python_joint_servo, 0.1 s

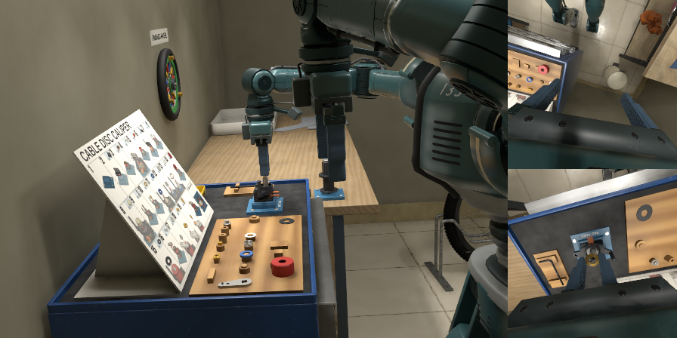R joints 86 77 -80 104 90 -96 31, 411 -411 98, 0 0 -100, 7 100 0, 24. L joints 132 51 -98 120 -55 98 -110, 326 183 263, 0 0 -100, 0 100 0, 110. Torso joints 463. Base. Camera 419 953 466, 1 -97 -26, -100 1 -8
right.servo_j([1.496, 1.351, -1.394, 1.822, 1.578, -1.678, 0.544])
right.gripper.move(0.024)
left.servo_j([2.301, 0.882, -1.708, 2.094, -0.956, 1.713, -1.916])
left.gripper.move(0.110)
torso.move(0.463)
base.move(0.000, 0.000, 0.000)

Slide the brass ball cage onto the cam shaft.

right.servo_j([1.494, 1.353, -1.395, 1.827, 1.577, -1.675, 0.547])
right.gripper.move(0.000)
